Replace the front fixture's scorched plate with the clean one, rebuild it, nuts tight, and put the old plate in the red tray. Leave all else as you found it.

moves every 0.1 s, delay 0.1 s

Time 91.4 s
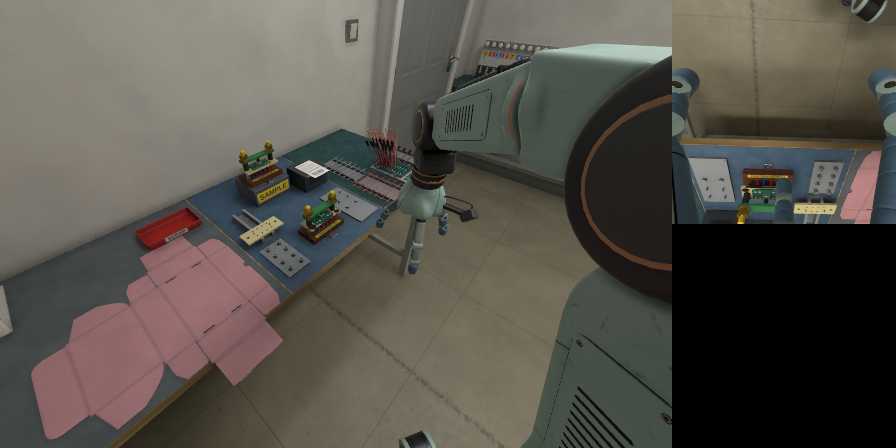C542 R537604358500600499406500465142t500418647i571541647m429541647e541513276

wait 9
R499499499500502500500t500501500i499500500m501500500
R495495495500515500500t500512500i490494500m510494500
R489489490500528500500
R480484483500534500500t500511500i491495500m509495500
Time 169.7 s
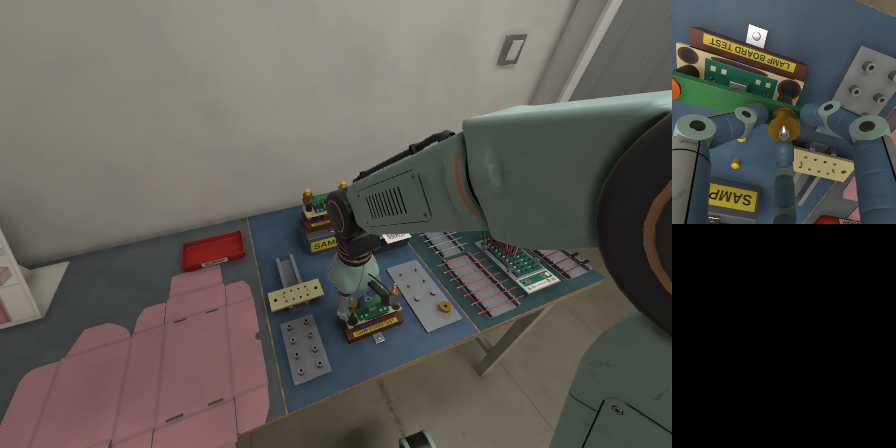C542 R504624331501600500400501494033t500476647i521512647m479512647e538511269

R501500500500556500500
R500500500500556500500
R500500500500557500500
R500500500500557501500
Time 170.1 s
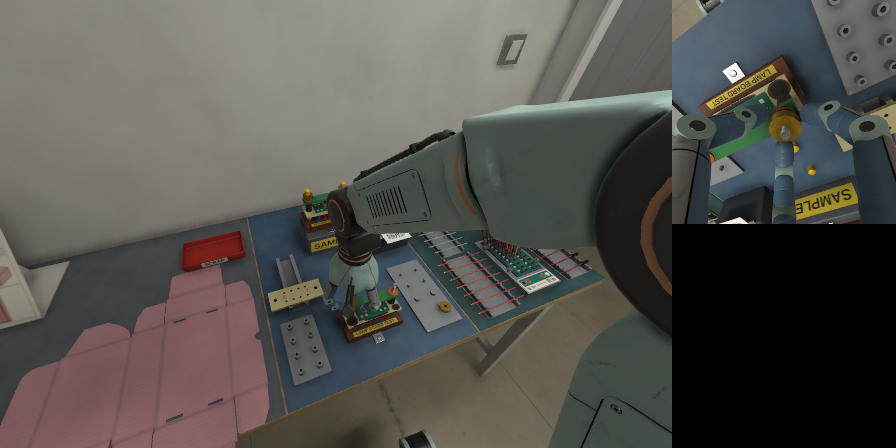C542 R504624331500600500421500562033t500476647i521512647m479512647e538511269

R500500500500556501500
R500500500499557501500
R500500500499557500500
R500500500500556500500
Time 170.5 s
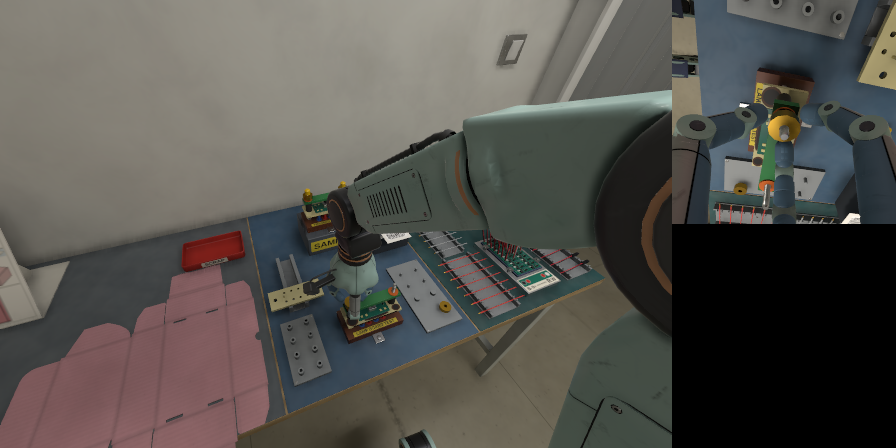C542 R504624331500600500505500600033t500476647i521512647m479512647e538511269

R500501500500555500500
R500500500500555500500
R500500500500556500500
R500500500500556501500
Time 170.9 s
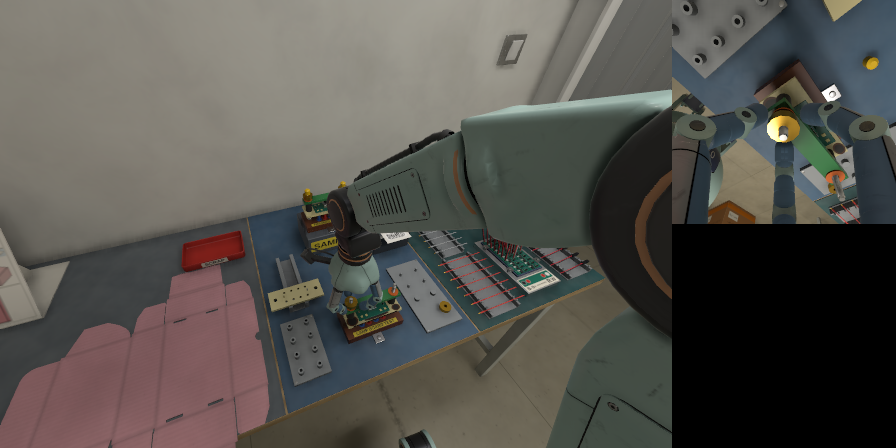C542 R504625331500600500578500563033t500476647i521512647m479512647e538511269

R500500500500557501500
R500500500500557500500
R500500500500556500500
R500500500500556500500
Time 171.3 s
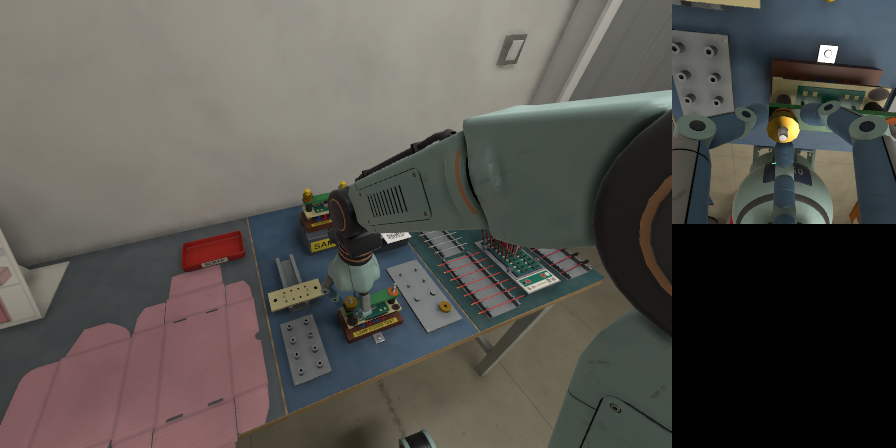C542 R504625331500600500599500484033t500476647i521512647m479512647e538511269

R500500500500552500500
R500500500500533500500
R500500500500511500500
hold
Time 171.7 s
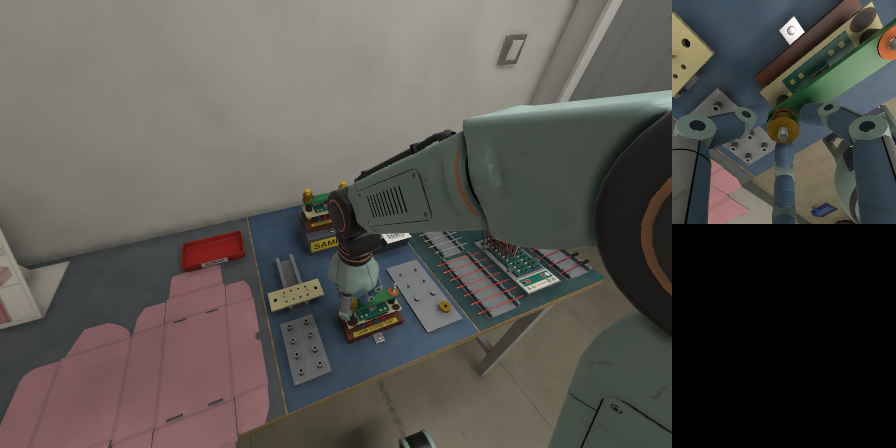C542 R504625331500600500565500424033t500476647i521512647m479512647e538511269

hold
R500500500500498500500t500505500i495497500m505497500
R500500500500497500500
R500500500500496500500t500505500m505497500
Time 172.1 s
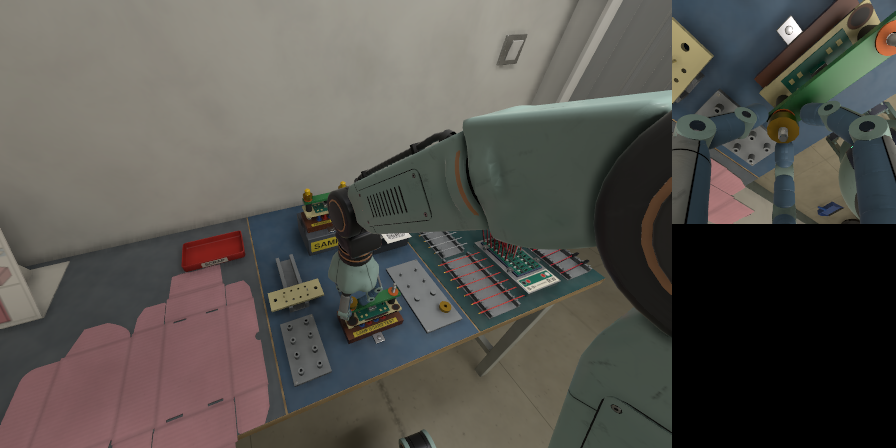C542 R504625331500600500565500424031t500477647i520512647m480512647e538511269

R500500500500495500500t500505500i495497500
R500500500500492500500t500503499i497498499m504497498
R500500500500487500500t500506497i492495496m509495495
R500500500500476500500t500510495i488492493m514492493
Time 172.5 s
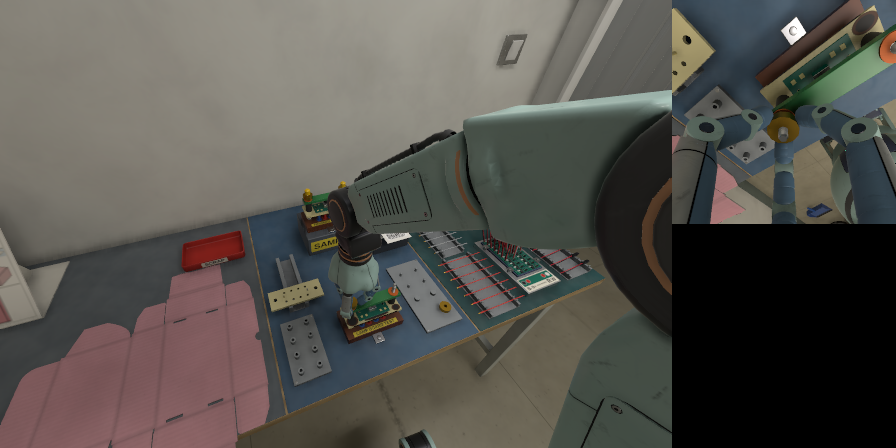C542 R504625331500600500571500430024t500481648i517510648m482510648e538511269

R500500500500464500500t500508496i491494494m512494494
R500500500500454500500i491495495
R500500499500448500500t500508496i491495495
R500499499500444500500
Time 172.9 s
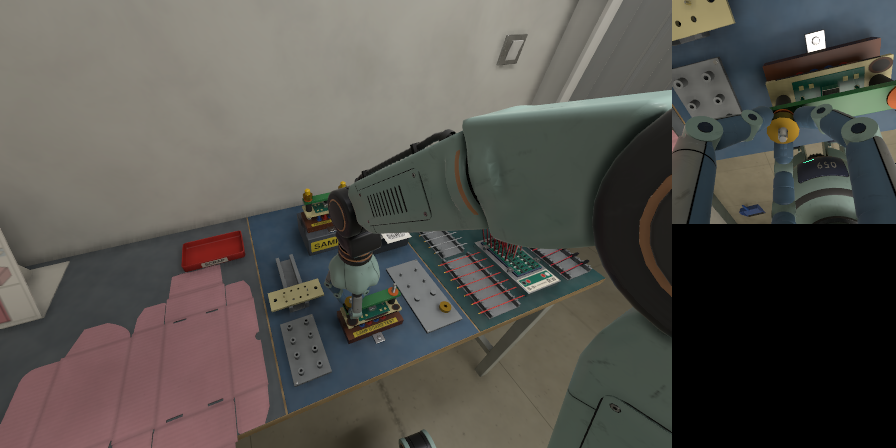C542 R504625331500600500596500472022t500481647i516509646m483509647e538511269

R500499499500444500500t500509496i489494495m513494494
R500500500500444500500t500510495i487493493m514493493
R501499500501444499500t500511495m514492493
R501499500501444499500
